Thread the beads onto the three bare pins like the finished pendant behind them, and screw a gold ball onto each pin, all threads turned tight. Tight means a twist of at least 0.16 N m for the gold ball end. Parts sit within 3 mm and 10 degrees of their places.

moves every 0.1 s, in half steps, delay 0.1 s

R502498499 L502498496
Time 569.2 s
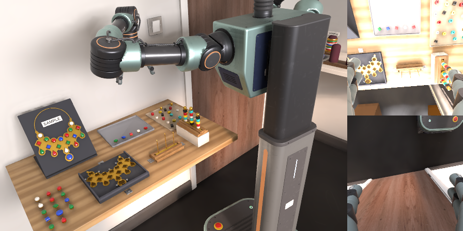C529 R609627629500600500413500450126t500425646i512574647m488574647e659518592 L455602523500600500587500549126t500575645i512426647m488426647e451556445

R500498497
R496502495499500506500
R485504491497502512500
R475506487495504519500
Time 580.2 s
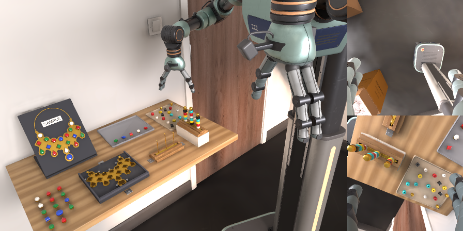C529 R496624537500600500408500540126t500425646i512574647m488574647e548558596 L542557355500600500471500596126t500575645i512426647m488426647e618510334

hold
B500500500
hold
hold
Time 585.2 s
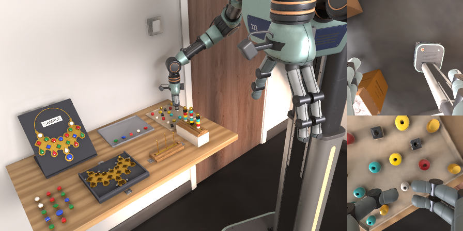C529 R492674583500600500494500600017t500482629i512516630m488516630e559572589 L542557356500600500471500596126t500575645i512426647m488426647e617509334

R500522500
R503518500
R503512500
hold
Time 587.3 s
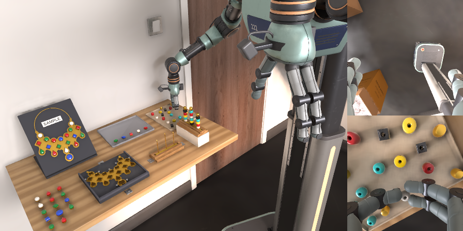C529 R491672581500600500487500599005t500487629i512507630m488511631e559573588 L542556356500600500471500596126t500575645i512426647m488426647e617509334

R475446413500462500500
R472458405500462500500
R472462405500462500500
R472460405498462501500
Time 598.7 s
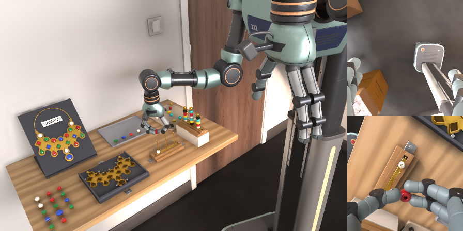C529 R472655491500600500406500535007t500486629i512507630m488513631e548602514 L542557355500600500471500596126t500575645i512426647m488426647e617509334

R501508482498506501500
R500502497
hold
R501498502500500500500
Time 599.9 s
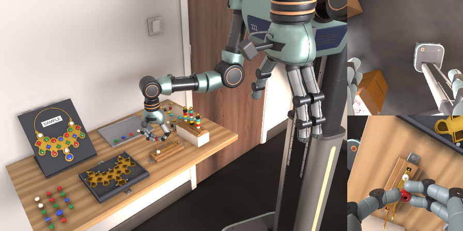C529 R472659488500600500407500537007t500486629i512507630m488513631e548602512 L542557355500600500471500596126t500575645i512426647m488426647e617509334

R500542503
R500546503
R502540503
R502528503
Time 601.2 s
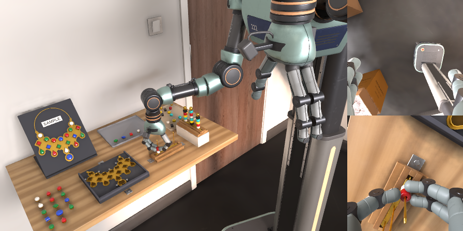C529 R472670488500600500407500537010t500485630i512508630m488514631e547602513 L542557355500600500471500596126t500575645i512426647m488426647e617509334

R500426513i500509500
R502416529500502500500m500502499
R500434566
R500464598
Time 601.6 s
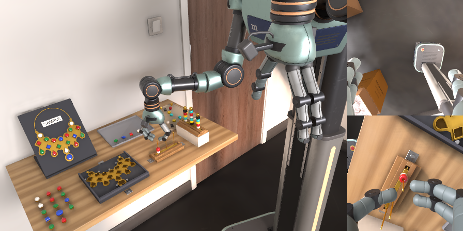C529 R472657491499600500407499538019t500481630i512516630m488518631e548602514 L542557355500600500471500596126t500575645i512426647m488426647e617509334

R498486615499502498500
R499492620t500501500
R500498617500502500500
R500504617500504500500
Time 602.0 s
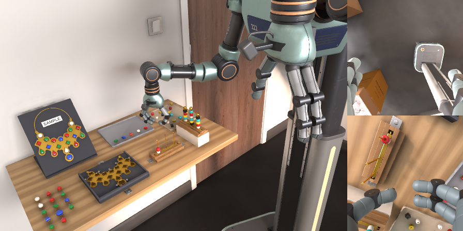C529 R471652513500600500408500539021t500480630i512518630m488518630e547602537 L542557356500600500471500596126t500575645i512426647m488426647e617509334

R499512612
R500520614500502500500
R500530611500502500500
R500536611
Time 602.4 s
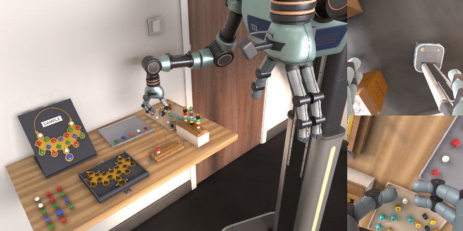C529 R471655537500600500409500541020t500481630i512518630m488518630e547594560 L542557356500600500471500596126t500575645i512426647m488426647e617510334

R501540608500502500500
R501544608501502502500
R499546607501504502500
R500546601
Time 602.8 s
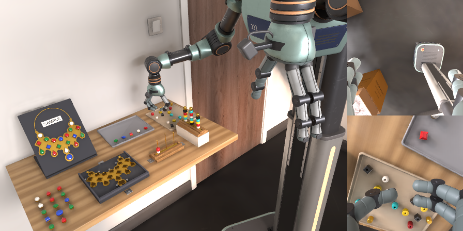C529 R470663560500600500409500542020t500481630i512518630m488518630e547586573 L542556356500600500471500596126t500575645i512426647m488426647e617510334

R502542590
R500534568
R500520543
R502508519500502500500
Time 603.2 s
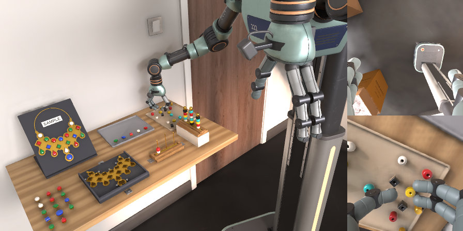C529 R470673580500600500410500543020t500481630i512518630m488518630e543583575 L542556356500600500471500596126t500575645i512426647m488426647e617509334

R501502507
R501498502
hold
hold
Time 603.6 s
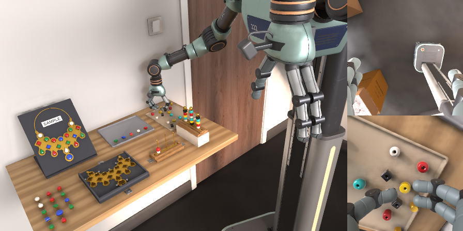C529 R470674581500600500410500544020t500481630i512518630m488518630e542583575 L542557356500600500471500596126t500575645i512426647m488426647e617509334

R503508500
R504516499
R503520500
R500518500
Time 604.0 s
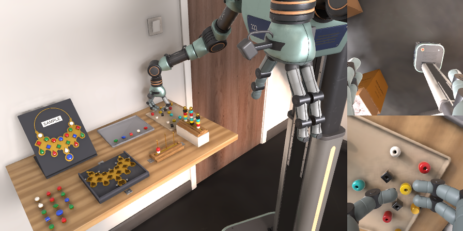C529 R470676581500600500410500544020t500481630i512518630m488518630e542584574 L542556356500600500471500596126t500575645i512426647m488426647e617509334

R502516499
R503510500
R503504500
hold
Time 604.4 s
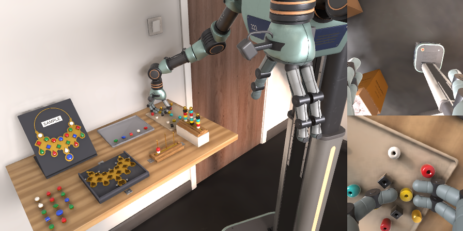C529 R470679581500600500410500544020t500481630i512518630m488518630e541585571 L542557356500600500471500596126t500575645i512426647m488426647e617509334

hold
hold
Rt500505500i500496501m500495501
hold
Ri500495500m500495500
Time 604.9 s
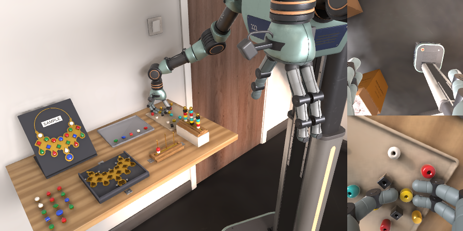C529 R470679581500600500410500544014t500484630i512516631m488515631e541585571 L542556356500600500471500596126t500575645i512426647m488426647e617509334

Rt500501500i500495500m500499500
Rt500498500i500495500
Ri500495500m500500499
Ri500495499
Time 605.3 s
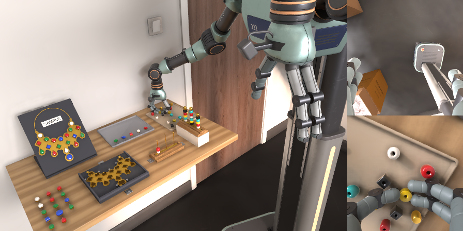C529 R470679581500600500410500544012t500484630i512511631m488515631e541585571 L542557356500600500471500596126t500575645i512426647m488426647e617509334

Ri500495500
Rt500502499i500499500m500499500
Rt500504498i500499499m500497499
R500488500
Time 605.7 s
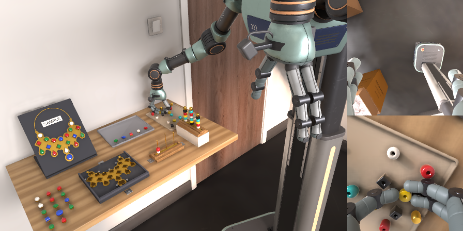C529 R470679581500600500410500544010t500484630i512507631m488515631e541585571 L542557356500600500471500596126t500575645i512426647m488426647e617509334

R502470499t500503499m500497499
R502452483501498502500
R503442455m500497499
R504446426500498500500i500499500
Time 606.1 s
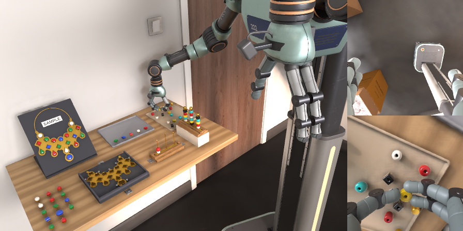C529 R470672578499600500410499543008t500486629i512506630m488514631e543584574 L542556356501600500471500596126t500575645i512426647m488426647e617509334

R503462409
R503474396499498498500
R502478395
R503478396500498500500m500497499
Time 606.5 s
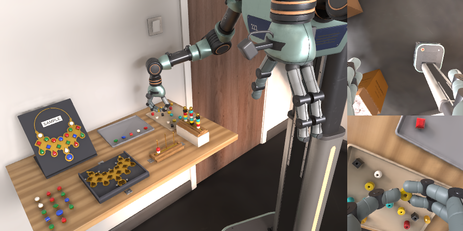C529 R471664556500600500409500542007t500486629i512506630m488514631e547588570 L542557356500600500471500596126t500575645i512426647m488426647e617509334

R503478396500498500500
R503478396500496500500
R503478396
R501478398
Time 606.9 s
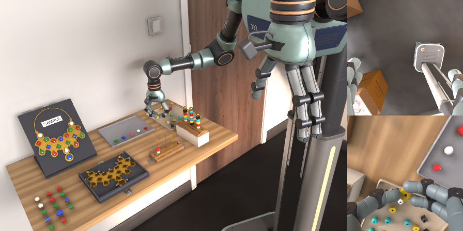C529 R471661537500600501408499540007t500486629i512506630m488514631e548595560 L542556356500600500471500596126t500575645i512426647m488426647e617509334

R503478396499498498500
R503478396
R501480398500498500500
R503488396500498500500
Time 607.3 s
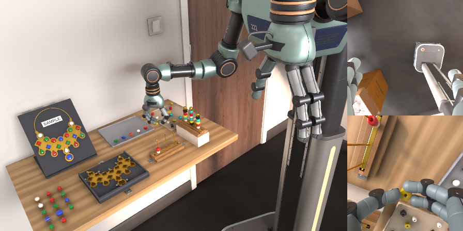C529 R471656515500600500408500539007t500486629i512506630m488514631e547601540 L542557356500600500471500596126t500575645i512426647m488426647e617509334

R503496396500498500500
R503504406498498501500
R503508422498498501500
R504508449500498500500
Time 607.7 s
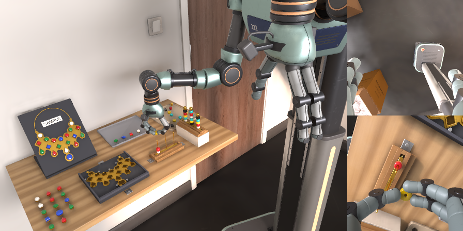C529 R472656494500600500408500538007t500486629i512506630m488514631e548603519 L542557355500600500471500596126t500575645i512426647m488426647e617509334

R502504473
hold
R501500502498500501500
hold
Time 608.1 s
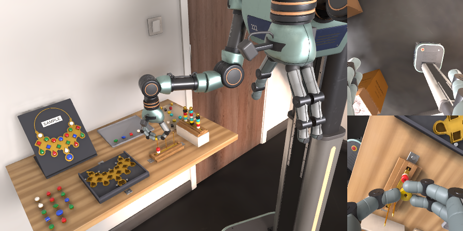C529 R472657488500600501407500537007t500486629i512506630m488514631e548602512 L542557355500600500471500596126t500575645i512426647m488426647e617509334

hold
hold
R502500503
R501504504
R501506504
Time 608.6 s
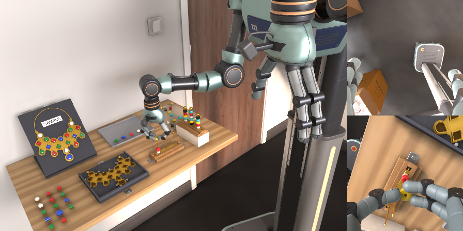C529 R472657488500600500407500537007t500486629i512506630m488514631e548602512 L542557355500600500471500596126t500575645i512426647m488426647e617509334

R502506503
R502504503
R502504503t500501500m500496498
hold
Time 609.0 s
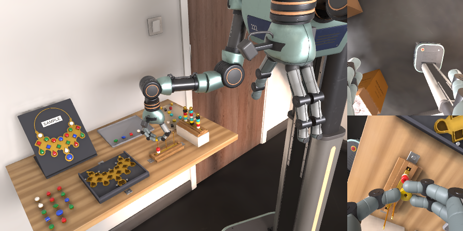C529 R472659488500600500407500537007t500486629i512506630m488514631e548602512 L542557355500600500471500596126t500575645i512426647m488426647e617509334

hold
hold
hold
R501502502
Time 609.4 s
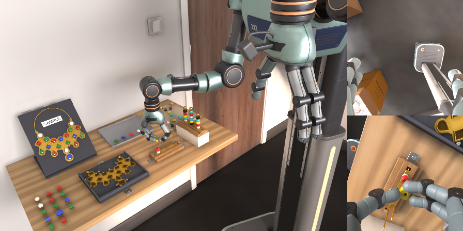C529 R472659488500600500407500537007t500485630i512505630m488513631e548602513 L542557355500600500471500596126t500575645i512426647m488426647e617509334

R501512502
R501522502
R501530502
R501532502
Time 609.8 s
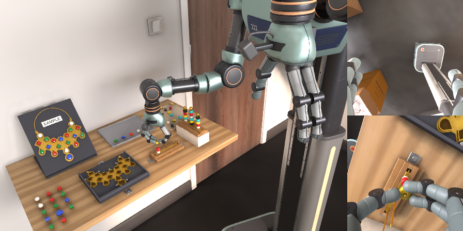C529 R472662488500600500407500537007t500485630i512505630m488513631e548602513 L542557355500600500471500596126t500575645i512426647m488426647e617509334

R501528504
R501518504
R501510502
hold
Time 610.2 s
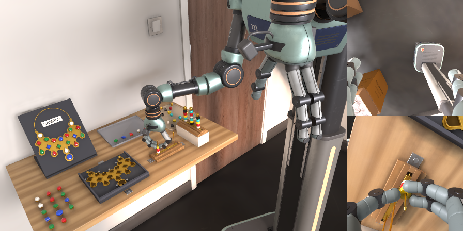C529 R472668488500600500407500537007t500485630i512505630m488513631e548602513 L542557355500600500471500596126t500575645i512426647m488426647e617509334

hold
hold
Rm500498499
R501496504t500501500m500499500
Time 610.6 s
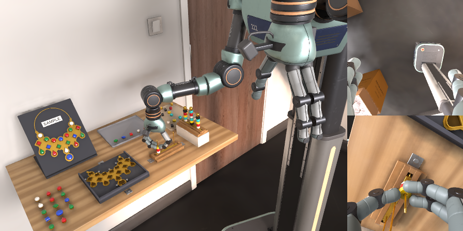C529 R472668488500600500407500537007t500485630i512505630m488513630e548602513 L542557355500600500471500596126t500575645i512426647m488426647e617509334

Rt500499500i500501500m500501500
R501492502t500498500i500502500m500502500
R501476502t500496500i500504500m500504500
R501456504500502500500t500494500i500511501m500507500
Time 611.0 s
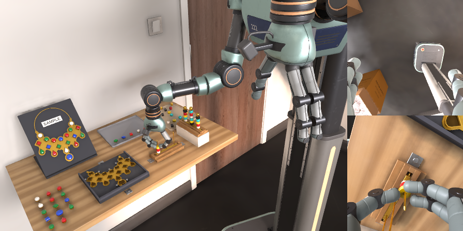C529 R472667488500600500407500537009t500484630i512507630m488514631e548602513 L542557355500600500471500596126t500575645i512426647m488426647e617509334

R495442519500510500500t500496500i500511501m500504500
R485442537500520500500
R472468562500530500500
R463502579499536498500i500502500
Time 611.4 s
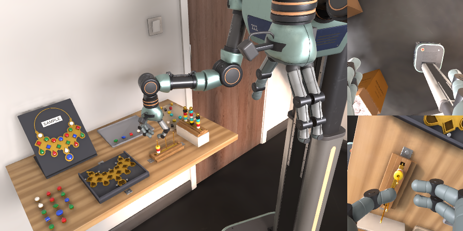C529 R470656493499600500412499547021t500480630i512517630m488519631e547602515 L542557355500600500471500596126t500575645i512426647m488426647e617509334

R462522588499538498500t500501500
R466524590500538500500
R480524592500538500500
R494526593500538500500
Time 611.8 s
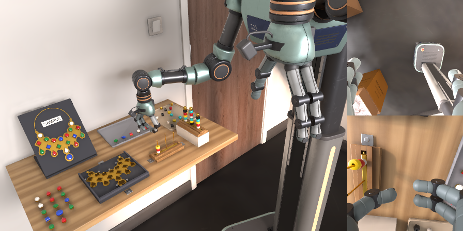C529 R462660511500600500428500569021t500480630i512518631m488519631e539600530 L542557356501600500471500596126t500575645i512426647m488426647e617509334

R512528594500538500500
R526526592501538502500
R536526589500538503500
R545526587500538500500
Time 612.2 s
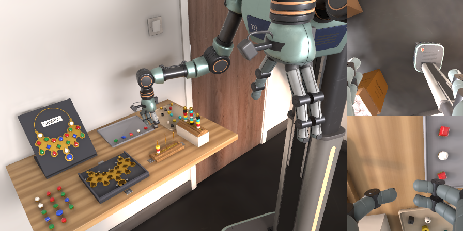C529 R465666531500600500450500586021t500480630i512518631m488519631e541598545 L542557356500600500471500596126t500575645i512426647m488426647e617510334

R551526582500538500500
R552524576500536500500
R553522568500534500500
R546516556500528500500
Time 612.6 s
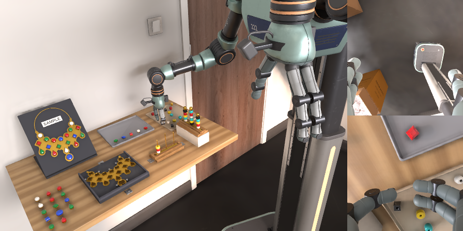C529 R476672549500600500478500597021t500480630i512518631m488519631e551593564 L542556356500600500471500596126t500575645i512426647m488426647e617509334

R531510537500518500500
R515504516
R505500504500502500500
hold
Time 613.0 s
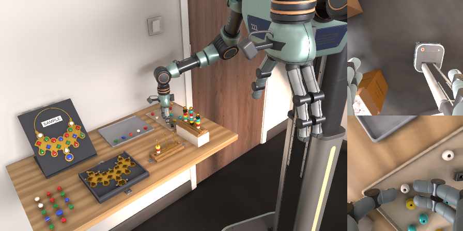C529 R480674554500600500486500599021t500480630i512518631m488519631e554591568 L542556356500600500471500596126t500575645i512426647m488426647e617509334

R500498500
hold
hold
R502506503t500503498i500498499m500498499
R502514503t500500499i500499500m500499500
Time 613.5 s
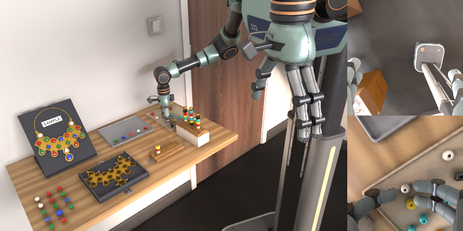C529 R480674554500600500486500599021t500480630i512518631m488519631e554591568 L542557356500600500471500596126t500575645i512426647m488426647e617509334

R503520500t500502499m500498499
R502520499t500502500i500499500
R503516500
R501512502i500498500m500499500
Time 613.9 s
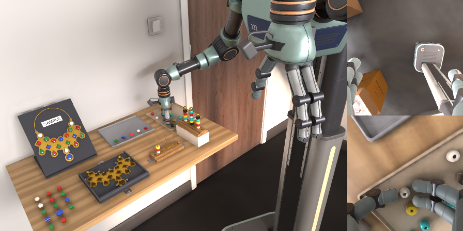C529 R480678554500600500486500599018t500482629i512517630m488517630e554592566 L542557356500600500471500596126t500575645i512426647m488426647e617509334

Rt500499501i500500501m500500501
hold
Ri500501500
hold
